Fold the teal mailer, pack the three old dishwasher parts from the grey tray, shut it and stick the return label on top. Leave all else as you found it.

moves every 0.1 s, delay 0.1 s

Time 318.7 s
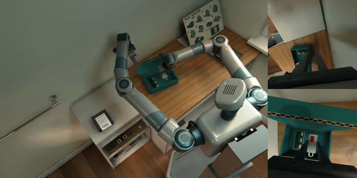C556 R526843505489595528592499538037e616766502 L476804512519598508455501589030e466753422

R494551499
R500540500
R502525500
R502513500
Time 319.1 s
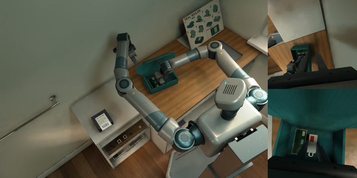C556 R524858505488595528592500538037e614775501 L476804512519598508455501589030e466753422

hold
hold
hold
hold
hold
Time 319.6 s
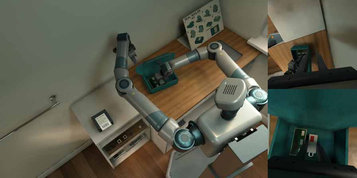C556 R524859505488595528592500538037e614776501 L476804512519598508455501589030e466753422

hold
R502499500
R503499500
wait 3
R501499499500500500510
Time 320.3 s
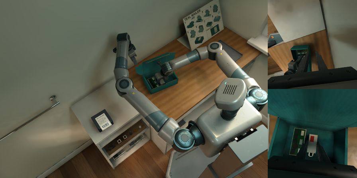C556 R525860506488595528592500538037e614776501 L476804512519598508455501589030e466753422

R501499499500500500508
R501497499
R501485498
R502469498
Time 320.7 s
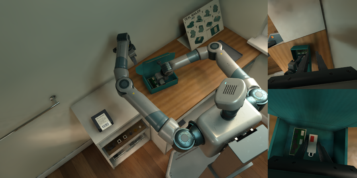C556 R525859506488595528592500538045e614776501 L476804512519598508455501589030e466753422

R502449496
R506436496
R522437500
R544447507500499500500
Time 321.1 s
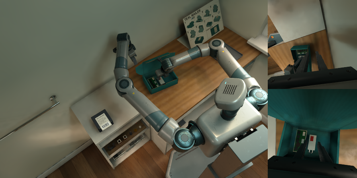C556 R526843505488595528592500538045e617765502 L476804512519598508455501589030e466753422

R567465515
R583481521e581487512
R592492524e590494508
R595498525e596497502
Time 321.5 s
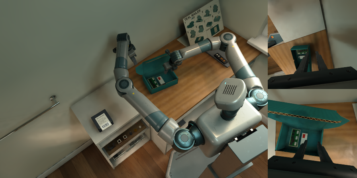C556 R546832509487595529592500539045e642759506 L476804512519598508455501589030e466753422

R596500525
R595500527500499499500
R594500529500498499500
R593501532500497499500
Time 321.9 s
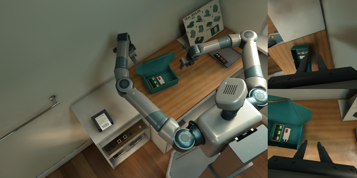C556 R573832517487595529592501540045e666759504 L476804512519598508455501589030e466753422

R593501534500496499500
R592501534500496499500e584506463
R592501534500496500500
R591501534500496500500
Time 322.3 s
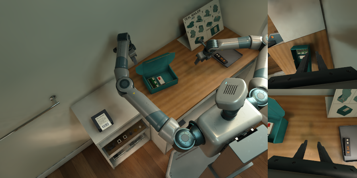C556 R607833529486595528590500544045e703762490 L476804512519598508455501589030e466753422

R591501535500496500500
R590501535500496499500
R589503534500496499500
R584507532501496499500
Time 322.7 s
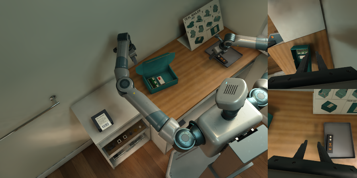C556 R637833540484595527587501548045e722766476 L477804512519598508455501589030e466753422

R567515524
R547522517
R526519509e505503493
Re501500498
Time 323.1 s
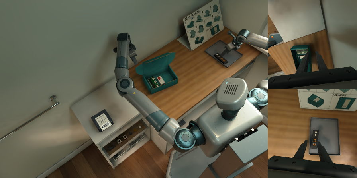C556 R658839547484595526586501551045e728768468 L477804512519598508455501589030e466753422

hold
hold
hold
hold
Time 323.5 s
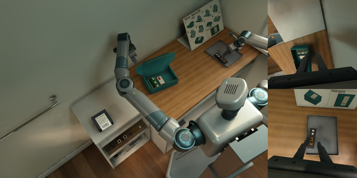C556 R660841548484595527586500551045e729768468 L476804512519598508455501589030e466753422

hold
hold
R498498498
R497498498
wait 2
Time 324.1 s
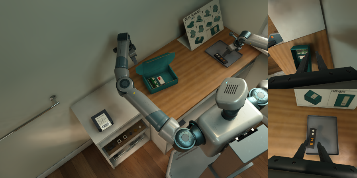C556 R659841548484595527586500551045e729768468 L476804512519598508455501589030e466753422

hold
R503509508500500500509e494508506 Le505505504
R506519517
R509531525
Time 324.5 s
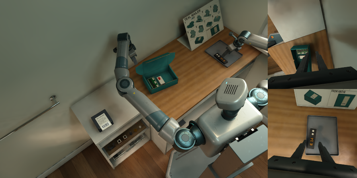C556 R660843550484595527586500551054e728770469 L476805512519598508455501589030e466754422

R510535527
R508536519
R504530510
R503520503
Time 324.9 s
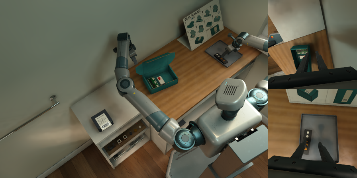C556 R663855558484595526586500551054e724772473 L476804512519598508455501589030e466754422

R503510501
R504504501
R506503502
R507503503
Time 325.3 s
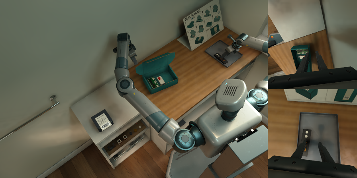C556 R663857558483595527586501551055e724773473 L476804512519598508455501589030e466754422

R506502502
R501494496
R495485490
R487481483
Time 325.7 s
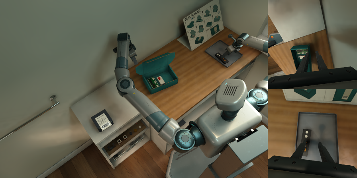C556 R664856558484595526586501551054e725773473 L477805512519598508455501589030e467754422

R482481479
R485488482
R491493489
hold
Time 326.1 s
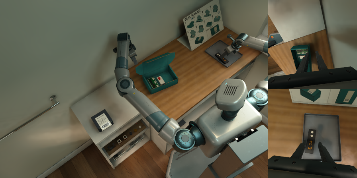C556 R659851553484595527586500551054e726772471 L476804512519598508455501589030e466754422

hold
hold
hold
R497507502500500500497
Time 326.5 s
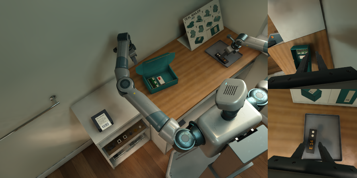C556 R659851553484595527586500551054e726772471 L477804512519598508455501589030e466754422

R495516505
R494522506
R495521506
R496514503
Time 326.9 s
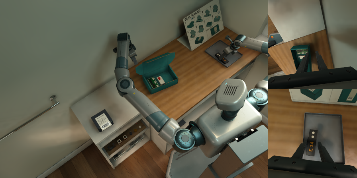C556 R658856555484595526586500551051e724773473 L476804512519598508455501589030e466754422

hold
hold
hold
R500499499
hold
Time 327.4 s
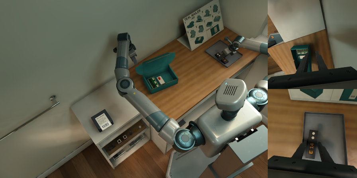C556 R657859555484595527586500551051e723774475 L476804512519598508455501589030e466754422

hold
R500499499500500500480
hold
hold
hold
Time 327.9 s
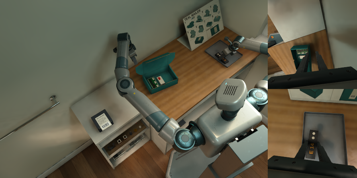C556 R657859555484595527586500551039e723774475 L476804512519598508455501589030e466754422

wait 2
R499496498
R499485499
R497470498
R489456492500501500500e500488501
R477448483e498486503
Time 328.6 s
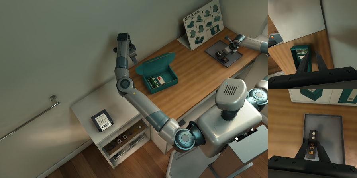C556 R656852555484595527586500551039e723772474 L477804512519598508455501589030e466754422

R459450471500502500500e491486508
R443456461500503500500e483487515
R431464456500503500500e474489523
R425471454499504500500e466489529
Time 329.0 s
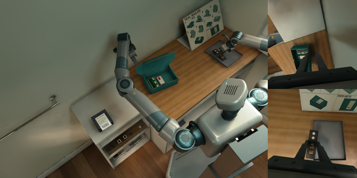C556 R643839547485595528588500548039e722769475 L476804512519598508455501589030e466754422

R420480456499504500500e456489535
R417488458499504500500e444490540
R415493460500503500500e435489541
R413496461500503500500
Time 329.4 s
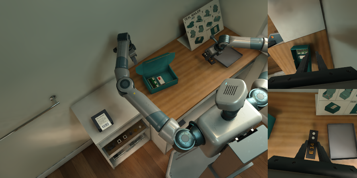C556 R614833532487595528590500544039e704764489 L476804512519598508455501589030e466754422

R413497461500503500500
R413497462500503501500
R413498465500503501500e411494528
R411500468
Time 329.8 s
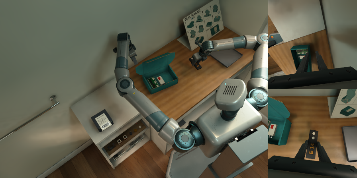C556 R585832521488595528591500541039e679762501 L476804512519598508455501589030e466754422

R410503474500502500500
R409505479
R409509482
R414514485
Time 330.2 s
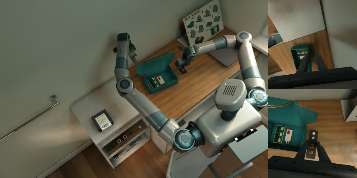C556 R556834515489595528592499539039e647762506 L476804512519598508455501589030e466754422

R433529488
R455545492
R477554496
R491554498
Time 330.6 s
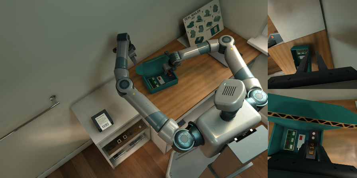C556 R537846512489595528592499539039e628770505 L476804512519598508455501589030e466754422

R499544499
R501532500
R502518500
hold
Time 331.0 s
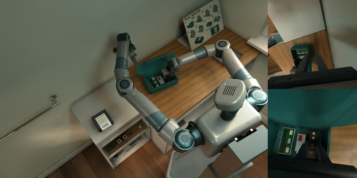C556 R537859512488595528592500539039e627777504 L476804512519598508455501589030e466754422

hold
hold
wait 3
R502499500
hold
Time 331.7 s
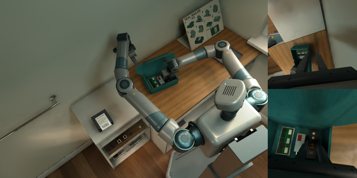C556 R537859512488595528592500539039e627778505 L476804512519598508455501589030e466754422

hold
R502499499
hold
hold
hold
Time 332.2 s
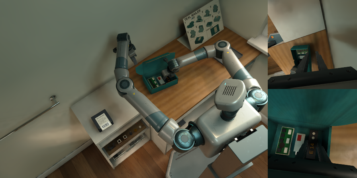C556 R537859512488595528592500539039e628778505 L476804512519598508455501589030e466754422

R501499499500500501510
R501499499500500501509
hold
R500499499500500500500
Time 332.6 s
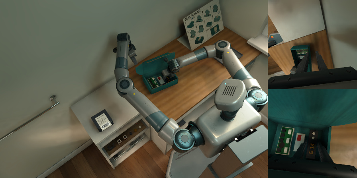C556 R537859512488595528592500539048e628778505 L476804512519598508455501589030e466754422

R500493499
R501479498e497486500
R502462497
R503444496
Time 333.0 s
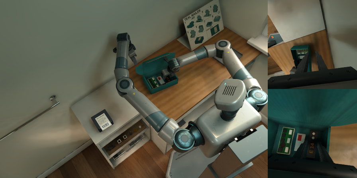C556 R537854512488595529592500539048e628774505 L476804512519598508455501589030e466754422

R508434496499503500500
R517429500497509501500
R532432505495517503500
R549439511492526504500
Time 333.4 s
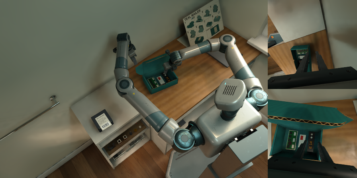C556 R542833512489596527595502531048e634762505 L476805512519598508455501589030e466754422

R559446517490533505500
R559450521488539506500
R548453524486544508500
R528457528484547509500e525485497
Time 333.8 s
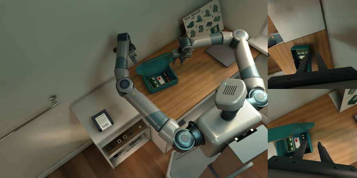C556 R560816518491598520599511490048e651755505 L476804512519598508455501589030e466754422

R510462529483549510500e507489498
R497465531482549510500e494491499
R489471531482549509500
R484481533481547507500
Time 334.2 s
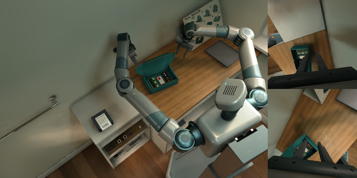C556 R561805528487599506577514438048e652751505 L476804512519598508455501589030e466754422

R482492531482543505500
R483503527483535503500
R486507520488525502500
R492506511493514501500
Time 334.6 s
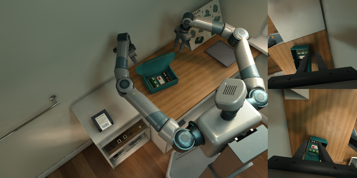C556 R556804537482598492544501410048e643753505 L476805512519598508455501589030e466754422

hold
hold
R500499499
hold
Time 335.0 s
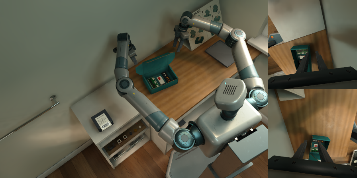C556 R555804539481598491539499408048e642754505 L476804512519598508455501589030e466754422

hold
R500499500 B499501499
R500499502 B498503498
R499498503500499500500 B497506496
R498498505 B496508495
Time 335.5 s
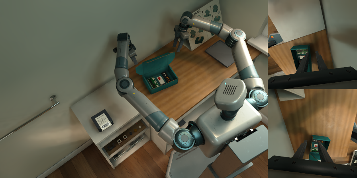C556 R555805539481598491538499408048e642754503 L477804512519598508455501589030e466754422

R497499506500498500500 B495510493
R497499508501498500500 B494511492
R497499510501498500500 B494512492
R497499511501497500500 B493513492
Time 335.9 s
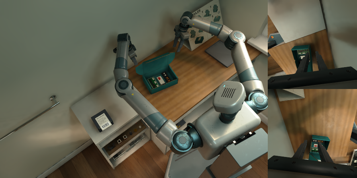C556 R555805538481598491538499408048e639754498 L477804510519598508457501590030e464754420

R497499511 B493513491
R497499511500498500500 B493513491
R497499510500498500500 B494512491
R497500509500498500500 B495511492
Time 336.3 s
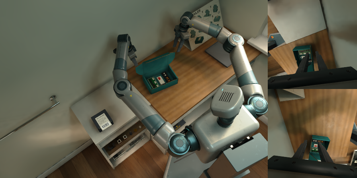C556 R555804538481598491538499408048e634754492 L477804508520598507460501592030e462754419

R498500508500498500500 B495509494
R498500507 B496507495
R499499504 B497505497
hold
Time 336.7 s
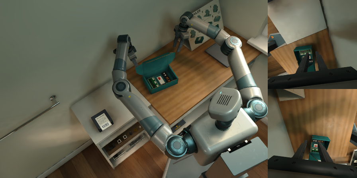C556 R555805539481598491538499408048e630754488 L477804507520598507461501592030e461754418

hold
R501499500
hold
hold
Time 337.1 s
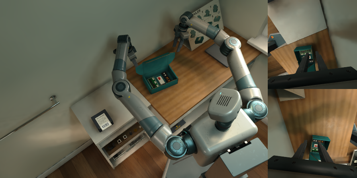C556 R555805539481598491538499408048e630754488 L477804507520598507461501592030e461754418

hold
R498508497500500500482 L501508497
R496518496 L502518497
R493529494 L503529497
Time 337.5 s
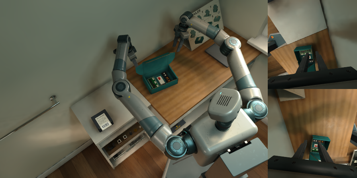C556 R555806539481598491538499408031e630755488 L477806507520598507461501592030e460755417

R491533494501499500500 L504533498
R491532494 L504533497500499500500
R493527494 L503528497501499500500
R496517495 L502518497
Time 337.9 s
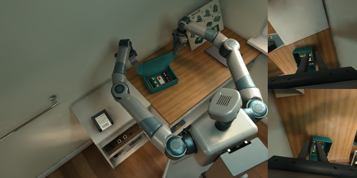C556 R552816538481598491539499408030e630760489 L478816507520598507461501592030e458761416

R498509497
hold
hold
hold
